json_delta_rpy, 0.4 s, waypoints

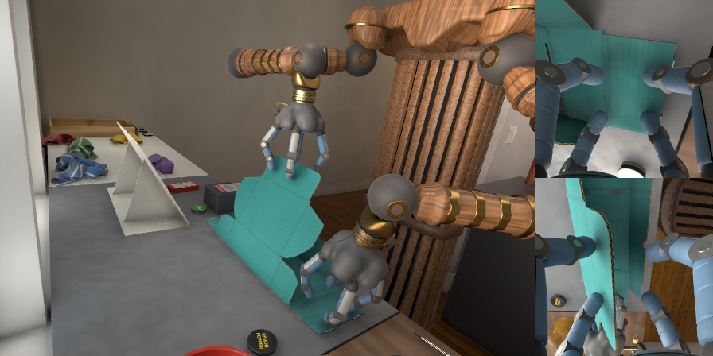R 524 -23 1109, 1 0 -100, -71 71 -1, 84, tips 0 -57 178, 48 0 176, 0 47 177, -53 0 177. L 584 236 890, 0 -29 -96, -73 66 -20, 68, tips 0 44 179, 44 0 179, 0 -44 179, -44 0 179. Base. Camera 1061 598 1323, -57 -77 -29, -82 56 11

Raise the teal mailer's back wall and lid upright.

{"right": {"position": {"x": 1.4, "y": 0.3, "z": -0.2}, "rotation": {"roll": 0.0, "pitch": 0.5, "yaw": 0.4}, "grip": 0.51, "thumb": {"thumb_x": 0.0, "thumb_y": -2.8, "thumb_z": 0.6}, "index": {"index_x": 12.4, "index_y": 0.0, "index_z": 2.0}, "middle": {"middle_x": 0.0, "middle_y": 12.7, "middle_z": 1.8}, "ring": {"ring_x": -8.3, "ring_y": 0.6, "ring_z": 1.3}}, "left": {"position": {"x": 1.6, "y": 0.6, "z": -1.3}, "rotation": {"roll": 0.0, "pitch": 0.1, "yaw": 0.0}, "grip": 0.40, "thumb": {"thumb_x": 0.0, "thumb_y": 10.1, "thumb_z": 2.0}, "index": {"index_x": 0.2, "index_y": 0.0, "index_z": 0.1}, "middle": {"middle_x": 0.0, "middle_y": -0.2, "middle_z": 0.1}, "ring": {"ring_x": -15.0, "ring_y": -1.0, "ring_z": 4.0}}, "base": {"forward": 0.0, "left": -0.2, "turn_left": 0.0}}
